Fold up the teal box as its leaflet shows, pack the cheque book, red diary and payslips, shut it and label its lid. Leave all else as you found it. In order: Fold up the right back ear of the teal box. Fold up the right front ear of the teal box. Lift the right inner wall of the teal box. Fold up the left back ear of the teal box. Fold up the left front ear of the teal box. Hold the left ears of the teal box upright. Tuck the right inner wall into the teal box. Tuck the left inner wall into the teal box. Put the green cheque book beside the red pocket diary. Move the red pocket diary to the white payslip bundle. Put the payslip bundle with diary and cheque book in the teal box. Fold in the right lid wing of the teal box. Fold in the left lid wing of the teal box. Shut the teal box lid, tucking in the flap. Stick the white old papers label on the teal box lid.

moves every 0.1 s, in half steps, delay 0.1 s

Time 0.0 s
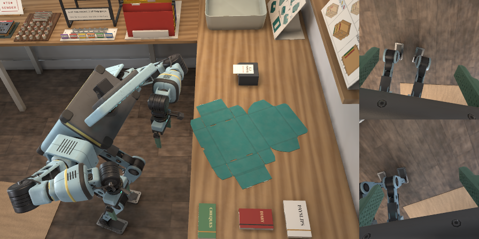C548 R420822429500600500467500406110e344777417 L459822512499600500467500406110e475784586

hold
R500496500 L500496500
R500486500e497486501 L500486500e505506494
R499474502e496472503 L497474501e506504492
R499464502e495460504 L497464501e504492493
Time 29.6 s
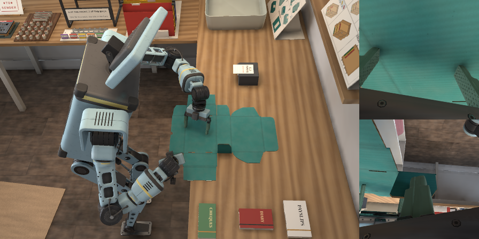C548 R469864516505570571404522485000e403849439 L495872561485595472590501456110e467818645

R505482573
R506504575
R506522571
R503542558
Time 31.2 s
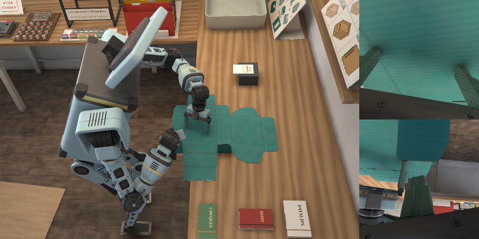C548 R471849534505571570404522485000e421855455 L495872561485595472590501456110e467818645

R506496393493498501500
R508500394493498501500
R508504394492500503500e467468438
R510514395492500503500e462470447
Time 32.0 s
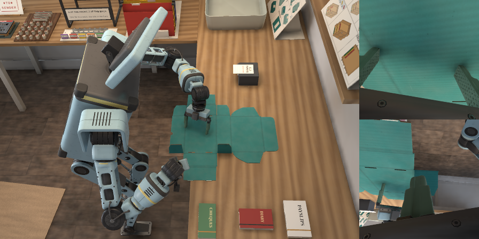C548 R474852490504578562404519482000e408843429 L495872561485595472590501456110e467818645

R524590454493500501500
R515588476
R506578497
R501562512
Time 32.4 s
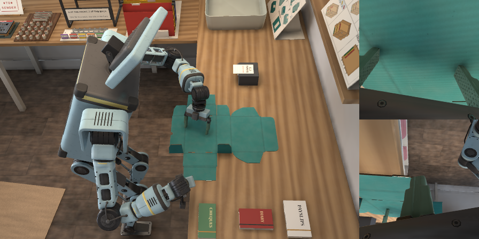C548 R479870480503581559403517481000e404843429 L495872561485595472590501456110e467818645

R502546522
R504526536
R504504545
R504462540
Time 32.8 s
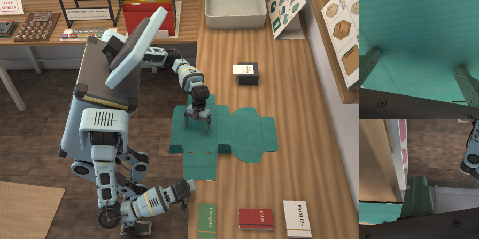C548 R479881484503581558403517481000e404846433 L495872561485595472590501456110e467818645

R502424530
R502410530
R500416530
R502420530
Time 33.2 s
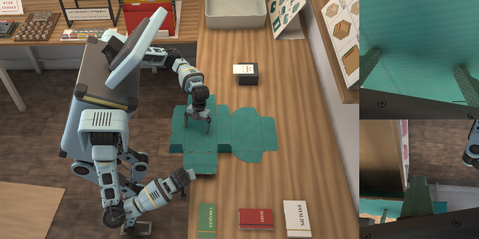C548 R480868491504581558403518481000e409846433 L495872561485595472590501456110e467818645

R504426536e553494498
R505430546e561488496
R504436554e569480493
R504446561e572482501
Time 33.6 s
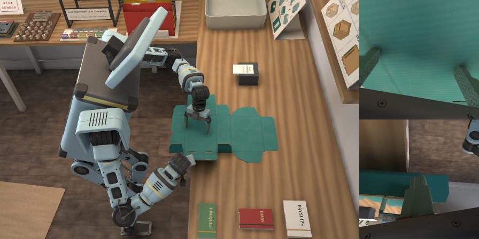C548 R480852499503582558403517481000e420844433 L495872561485595472590501456110e467818645

R505454568e569494523
R507464573
R507472578e565502545
R506484580e560496540
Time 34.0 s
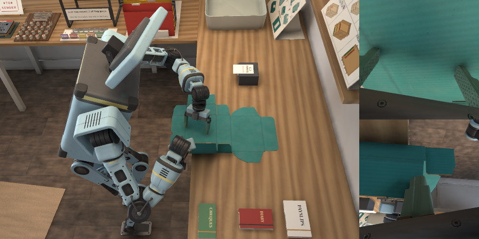C548 R481842514503582558403517481000e436843438 L495872561485595472590501456110e467818645

R505492577e549500544
R505498547
R501500516
hold
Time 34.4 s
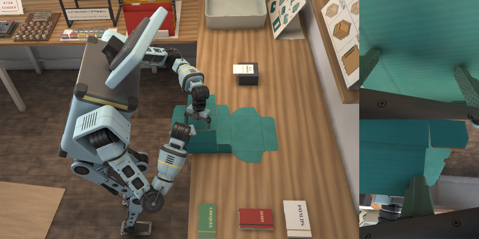C548 R482840528503582558403517481000e446842446 L495872561485595472590501456110e467818645

hold
hold
R499472479498500499500
R500446462496500500540e533462472
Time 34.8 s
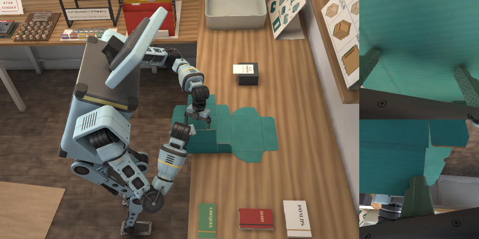C548 R482840528503581558403517481000e446842446 L495872561485595472590501456110e467818645

R509440471490498502540e559442474
R518454496484496505540e575434494
R530478529480494508540e586432520
R538500553477492509540e587432541 L499502497e501496503
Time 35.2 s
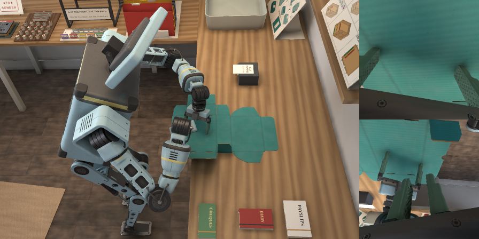C548 R484828524502585552403515479029e457832443 L495872561485595472590501456110e467818645

R541514564477492509540e580434553 L504466505e505480512
R539522563478492507540e568440556 L512428515497496496460e506466523
R530538559481494506538e545468557 L527424543492488498460e490464545
R524554553487494504500e521496556 L537446571487482502460
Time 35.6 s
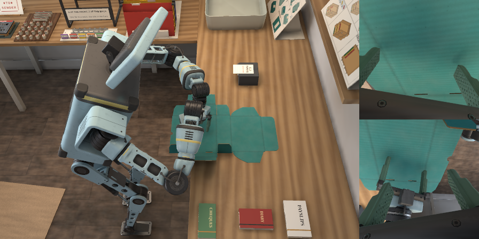C548 R492830536493593537404504472086e474818453 L496865562486595471590500457102e468814647

R515568544e502518539 L545466587485478503460
R507578535497500501500 L548474590482478504460
R501582528 L548478590482478504460
R501578528 L550478589482476504460
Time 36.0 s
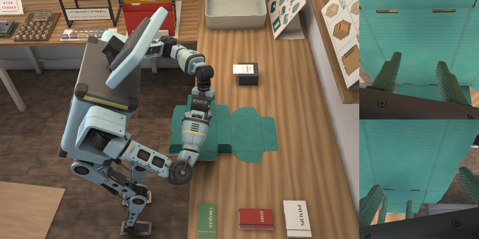C548 R496844546490595530405500469110e476820462 L505856579489591459596498471044e461809661

R500578525 L552482590482478504470
R502574522 L553488589482480504500
R502560514 L559504581479484505500
R499546506 L564520572478488504500
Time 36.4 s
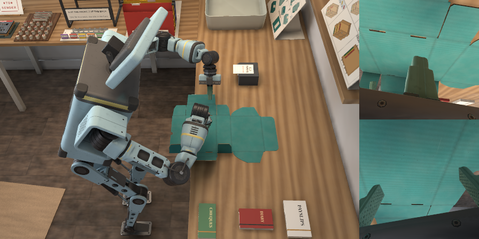C548 R496861551490595530405500469110e472827466 L516852598495584445599498487000e453807669

R500540500 L566534559478494504500
R500538500 L565540548478498502500
R500526500 L545532530486500502500
R500510500 L519514512
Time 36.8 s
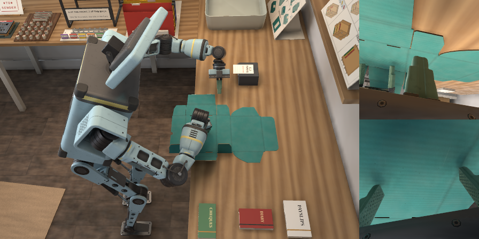C548 R496870552490595530405500469110e470831466 L531858611495573431600500493000e457811663

hold
L500500500501500498500
L500502500
hold
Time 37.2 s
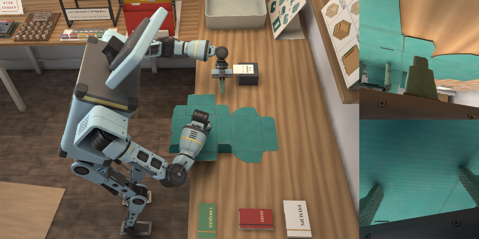C548 R496872552490595530405500469110e469831466 L533859612495571430600499493000e459812661

R500502500
R500508500
R500510500
R500512500
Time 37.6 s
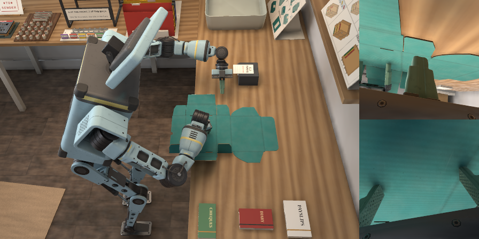C548 R496872552490595530405500469110e469831466 L533859612496571430600499493000e459812661

hold
hold
hold
R500510500501498494500 L500518496
R497508501499498488500 L500534491
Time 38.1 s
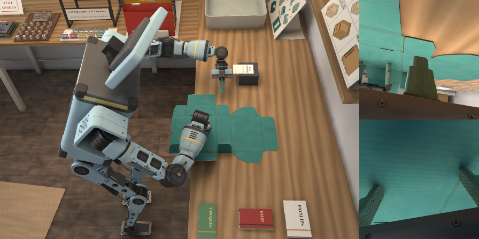C548 R496872552490595530405500469110e469831466 L533860612496571430600499493000e459812661

R498508499498500483500 L501538489
R498506499499500481500 L502532492
R498506499499500481500 L499526493
R497506501500500482500 L499524493
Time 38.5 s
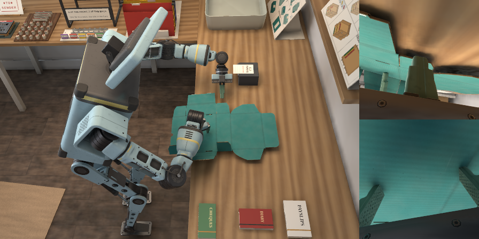C548 R496872552501596529406511469110e468832465 L533867610496571430600499493000e459815659

R497506501500500487500 L500524491
R497508501500500491500 L501524489e504502493
L499516479
R500508500 L499506468
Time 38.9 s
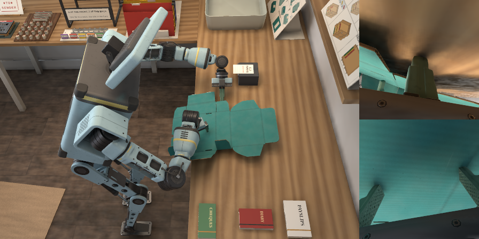C548 R496871552510595529407519469109e468832464 L533872608496571430600499493000e460816657

L499504459
L498502461
R500510500500500504500 L498490470
R500510500502500510500 L499474477
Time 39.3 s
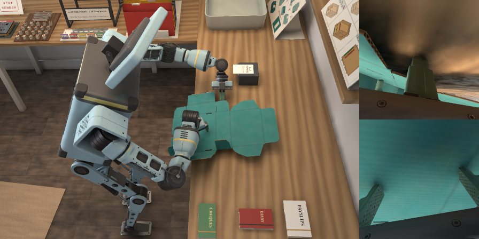C548 R496871552509595529407518469110e468832464 L532872601496571430600499493000e460817656

R502512501502500517500 L501458471
R504514502503500520500 L499452459
R504514502502500517500 L498456447
R502512501502500513500 L498466443
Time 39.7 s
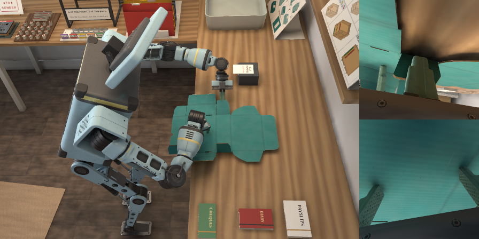C548 R496872552496595530405506469110e468832465 L532863594495571430600500493000e461815657

R502512501501500507500 L498480438
R502512501500502504500 L498498436
L498516438498498499500e512508477
R502512501500500500462 L497530440
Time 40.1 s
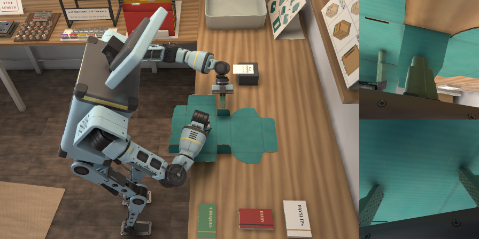C548 R496872552490595530405500469109e469832467 L531860581496571430600499493000e463816653

L498542452
L499552463
L499542481
L501528494
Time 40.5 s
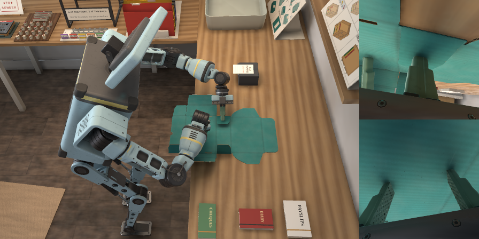C548 R496872552490595530405500468073e469831467 L530869571496571429600499494000e465820647

L500518500
L500512500
R500514500 L500474500
R500518500 L500432504
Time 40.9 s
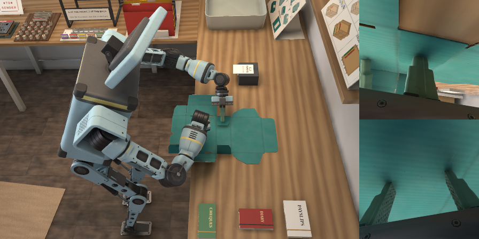C548 R496872552490595530405500468072e469831467 L530869571496570429600499494000e464820646

R500522500 L497398510501502498500
R500524500 L485404519
L462436539498506495500e471470559
L437472560498510490500
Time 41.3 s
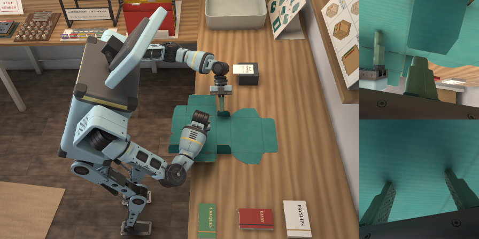C548 R496872552490595531405500468072e469831467 L527850574496571430600498493000e464814652

L425496569498512490500
L424502568498512490500
L424506568500512491500
L424508568501512489500
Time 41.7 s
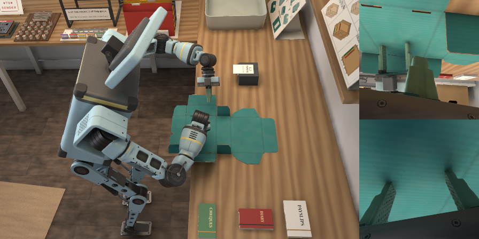C548 R496872552490595531405500468072e469832467 L511849589497571430598489485000e451811668

L424508568499512488500
L424510568498514490500
L424520564500512491500
L425534558499510493500
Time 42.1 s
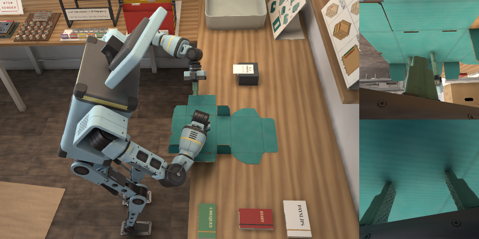C548 R496872552490595530405500468072e469832467 L494851603496571429595481476000e433804681

L431552545500508496500
L438570533499506497500
L444582521
L452588513
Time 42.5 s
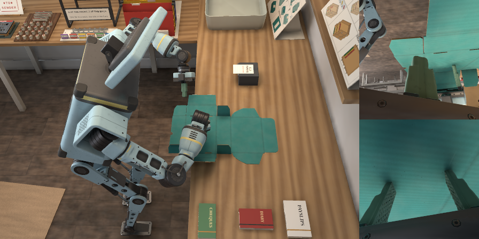C548 R496872552490595530405500468072e469831467 L480863612496570429593477472000e420797687

L471580503
L489564492e509528491
Re497504496 L498538474
L500510462
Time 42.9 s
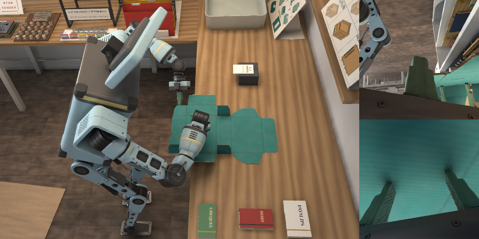C548 R496872552490595530405500468072e469832467 L474879612496570429593477472000e418801686

L499482463
L501462471
L502442470
L501436464
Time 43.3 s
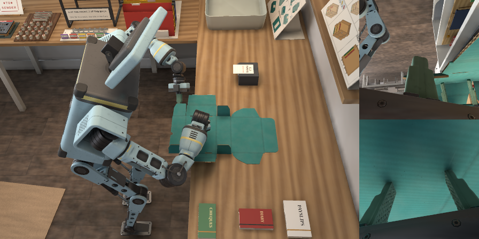C548 R496872552490595530405500468072e469831466 L473874605496571429593477472000e419802686

L500438457
L500446448
L499462436
L499482428
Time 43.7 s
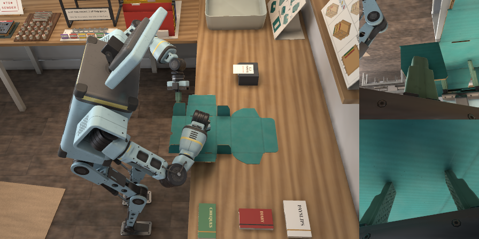C548 R496872552490595530405500468072e469831466 L473861595496571430593478472000e421800686

L499504425
L499524429
L497544440
L499556454e519544472
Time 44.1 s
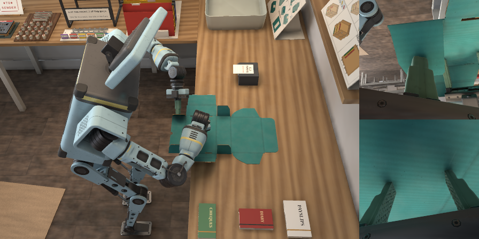C548 R496872552490595530405500468072e469831466 L472863580495571430593478471000e428810681

L500548475e511526483
L502532492
L502518501
L502502501
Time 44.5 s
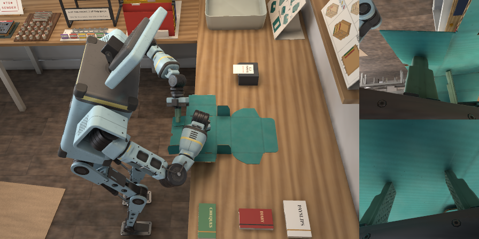C548 R496872552490595530405500468072e469831466 L471872575495571430593478472000e431817676

L503460504500498500500
L502416505497498501540
L502398514494498503540
L501410528489496508540
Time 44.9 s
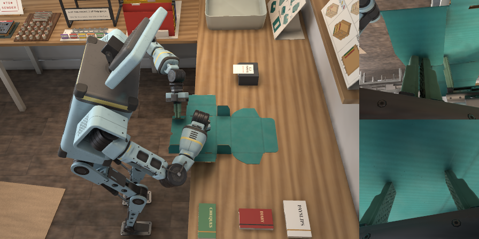C548 R496872552490595530405500468072e469831466 L471860576496570429594478473012e431813678

L500452543482492513540
L500498552474490516540
L504536540470494509540
L508558520470498500540
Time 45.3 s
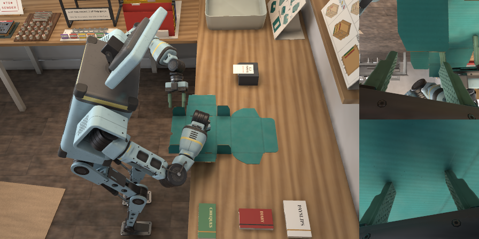C548 R496872552490595530405500468072e469831466 L471852585495558419597483482069e424804684

L505568494476504494534
L504564479483508489500
L503542481491506491500
hold
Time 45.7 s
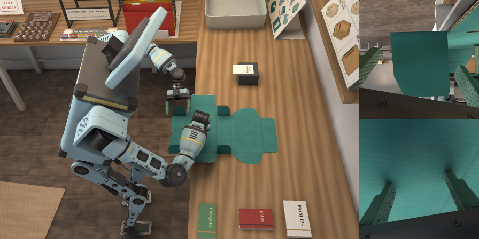C548 R496872552490595530405500468072e469831466 L472865583495544410595475482110e421813681

hold
hold
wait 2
L504502502
L505502503
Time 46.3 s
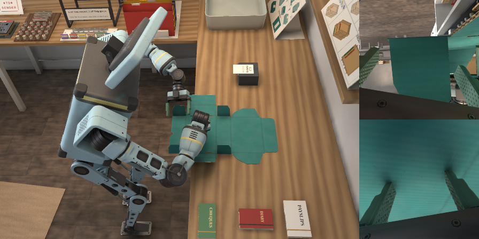C548 R496872552490595530405500468072e469831466 L472866583495544410595474482110e421814680

hold
hold
hold
L512504499500502500500
L522502498497504501500
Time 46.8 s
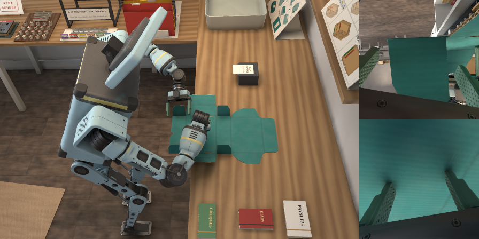C548 R496872552490595530405500468072e469831466 L473866583495544410595474482110e421815680

L522486498496504500500
L517466498493502501500
L520454497487500500500
L526450498482500500500
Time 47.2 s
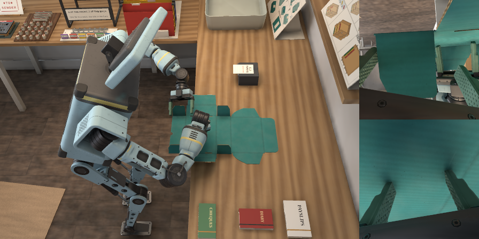C548 R496872552490595530405500468072e469831466 L476863582493541409594474480110e423816679

L536452496482500500500
L547454495482500500500e523510487
L557460494480500499500e530516482
R497524501500500500500 L566468494480498499500
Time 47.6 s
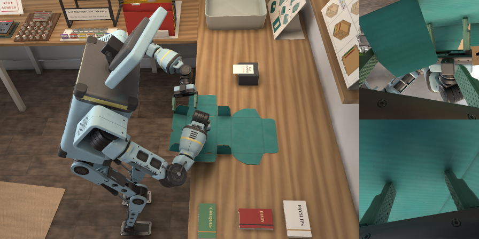C548 R497872552490595530405500469071e469831466 L482852581492529405594472483110e426817677

L573482495485498499500
L574494496489498499500
L573508495
R496524500 L568520495
